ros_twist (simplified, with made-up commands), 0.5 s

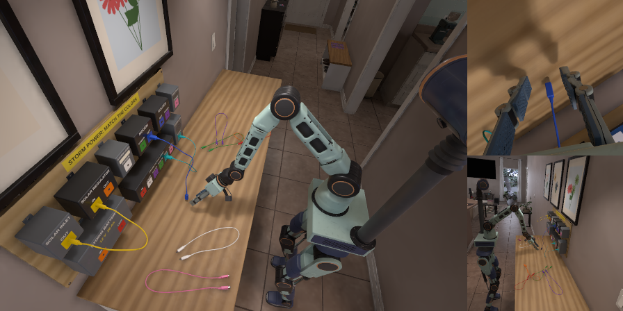R 599 46 45, 60 16 -78, 16 94 31, 50. Base. Camera 335 625 992, 13 -69 -71, -97 -25 7

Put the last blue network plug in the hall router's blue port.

twist: {linear: {x: 0.068, y: -0.015, z: -0.001}, angular: {x: 0.07, y: 0.22, z: 0.06}}
gripper: {position: 0.030}
cmd_vel: {linear: {x: 0.000, y: 0.000}, angular: {z: 0.000}}
